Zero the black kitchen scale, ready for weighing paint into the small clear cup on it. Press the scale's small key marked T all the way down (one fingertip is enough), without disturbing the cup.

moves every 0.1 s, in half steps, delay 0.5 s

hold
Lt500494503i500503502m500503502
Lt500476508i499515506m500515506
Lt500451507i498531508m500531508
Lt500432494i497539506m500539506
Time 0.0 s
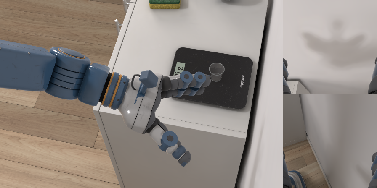C559 R474727233564545562573492432115t500428616i515570617m485570617e424628183 L500675343591532475475497403114t500572616i515429617m485429617e397609329

Lt500437484i498536502m499536502
hold
Lt500482490i499508500m500508500
Lt500493495i500504499m500505499
Lt500501500i501507494m500506494
Lt500504503i502504484m500504483
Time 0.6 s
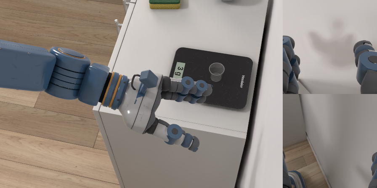C559 R474727233564545562573492432115t500428616i515570617m485570617e424628183 L500675343591532475475497403058t500532624i514451625m485451625e397609329

Lt500506504i502501474m501500474
Lt500507505i502493476m501493476
Lt500505503
hold
Li500497497
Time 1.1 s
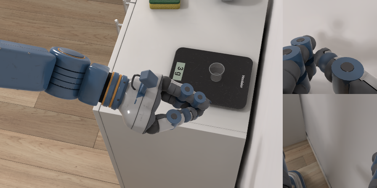C559 R474727233564545562573492432115t500428616i515570617m485570617e424628183 L500675343591532475475497403000t500493609i513475624m484475624e397609329

Li500498499
L496514515502498504500
L489538535505494510500
L483560554508490515500
L479572566508488515500
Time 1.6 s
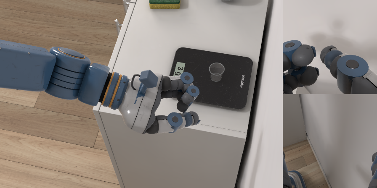C559 R474727233564545562573492432115t500428616i515570617m485570617e424628183 L500675343591532475475497403004t500500614i515474596m485474596e397609329

L479576571508488515500
L479576571508490515500
L478576570508490515500
L478576570508490515500
L478576570510490516500
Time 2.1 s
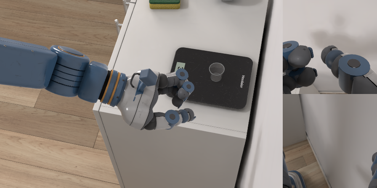C559 R474727233564545562573492432115t500428616i515570617m485570617e424628183 L499680348591537479478498402006t500501614i515472595m485472596e400609331

L478576570510488516500
L478576570508488515500
L479576571508490515500
L479576571508490515500
L478576570508488515500
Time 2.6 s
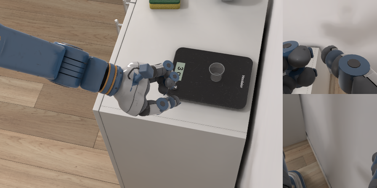C559 R474727233564545562573492432115t500428616i515570617m485570617e424628183 L492703369585552492488504401006t500501614i515472595m485472596e413613339

L478576570508488515500
L478576570510488516500
L478576570510490516500
L478576570508490515500
L481568563508488515500
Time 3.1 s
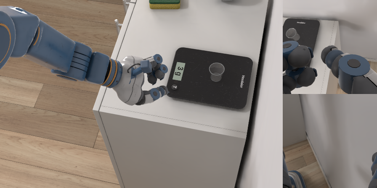C559 R474727233564545562573492432115t500428616i515570617m485570617e424628183 L486724388577564505497511401006t500501614i515472595m485472596e427623350

L483556554508488515500
L489536535507492511500
L496514515503496505500
hold
L500498497
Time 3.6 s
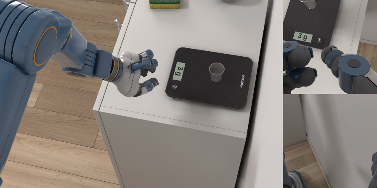C559 R474727233564545562573492432115t500428616i515570617m485570617e424628183 L480745407566573517504519402006t500501614i515472595m485472596e439637361

hold
L500500500
L520512507
L551530514
L567548517
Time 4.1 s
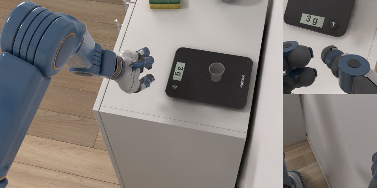C559 R474727233564545562573492432115t500428616i515570617m485570617e424628183 L478754415559577524509523403006t500501614i515472595m485472596e443644364

L567558517e532562514
L545550512e522554514
L519536505
L502522501
L498516499
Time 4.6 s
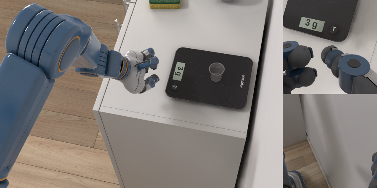C559 R473727233564545562573492432115t500428616i515570617m485570617e424628183 L481755416559577524509523403006t500501614i515472595m485472596e446648365

L500512500
L500514500t500501501
L499514502t500501501
hold
hold
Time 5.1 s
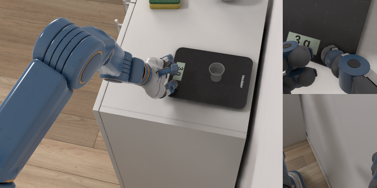C559 R474727233564545562573492432115t500428616i515570617m485570617e424628183 L493768419559577524509523403006t500501614i515472595m485472596e451660368

L497508503
L497488503
L497460503
L496424499503500497500t500505503
L491400495505500491500t500502501
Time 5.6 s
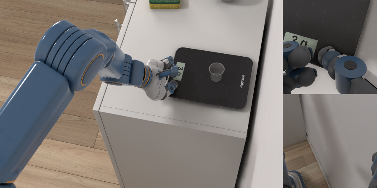C559 R474727233564545562573492432115t500428616i515570617m485570617e424628183 L493770419559577524509524403002t500497612i515472595m485472596e452661368

L485394496505500488500
L481394495505500488500t500499500
L478396492505500488500
L476404491503500490500
L484440494501500493500
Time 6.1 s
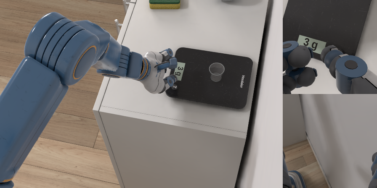C559 R474727233564545562573492432115t500428616i515570617m485570617e424628183 L492758419560576525509525404006t500501615i515472595m485472596e449654366

L494480498
hold
hold
hold
Lt500510505i500497507m500497507
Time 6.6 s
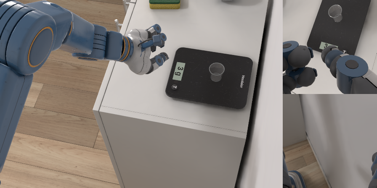C559 R474727233564545562573492432115t500428616i515570617m485570617e424628183 L488733417567569528512528405006t500501614i515472595m485472596e437633358

Lt500533510i500486519m500485519
Lt500552507i500468522m500468522
Lt500559498i500463515m500463515
hold
Li500485500
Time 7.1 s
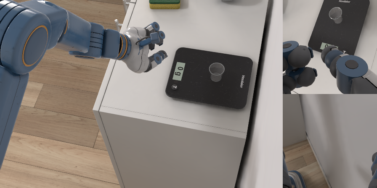C559 R474727233564545562573492432115t500428616i515570617m485570617e424628183 L487730416568568528513527405006t500501614i515472596m485472596e436632357

Lt500514494i500493499m499493499
Li500496499m499496499
hold
hold
hold
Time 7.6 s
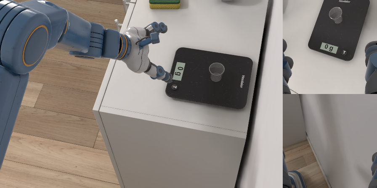C559 R474727233564545562573492432115t500428616i515570617m485570617e424628183 L487731416568568528512527405104t500562620i515435619m485435619e436632357

hold
hold
hold
hold
hold
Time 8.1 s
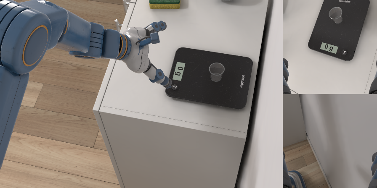C559 R474727233564545562573492432115t500428616i515570617m485570617e424628183 L487731416568568528513527405114t500571616i515430617m485430618e436632357

hold
hold
hold
hold
hold
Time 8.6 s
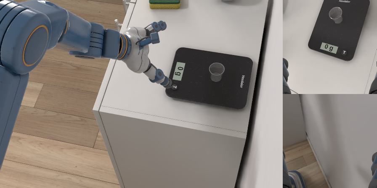C559 R474727233564545562573492432115t500428616i515570617m485570617e424628183 L487731416568568528512527405114t500572615i515430617m485430618e436632357

done
